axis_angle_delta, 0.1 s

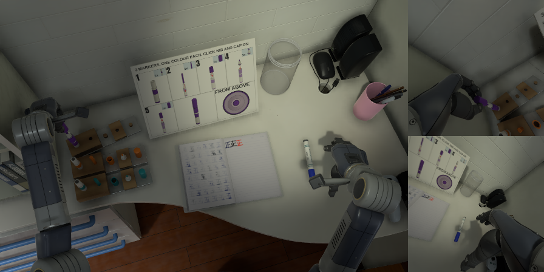R 458 -129 206, 0 0 -100, 100 0 0, 96, tips 15 -12 123, 21 106 124, 4 106 125, -13 107 122, -28 104 102. L 545 581 181, 0 0 -100, -90 -43 0, 12, tips 15 -33 124, 24 -60 125, 6 -59 125, -10 -42 58, -21 -41 52. Base. Camera 137 178 1132, 39 1 -92, 7 -100 1

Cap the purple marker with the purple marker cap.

right position: 0.0 0.0 0.0
left position: -0.1 0.0 -0.2; rotation: 0.35 -0.94 -0.02 0.5; gripper: 0.0; thumb: 0.1 -0.8 -0.2; index: -0.1 0.5 -0.1; middle: 0.0 0.3 -0.1; ring: 0.0 0.0 0.1; little: 0.0 0.0 0.0
base: 0.0 0.0 0.0
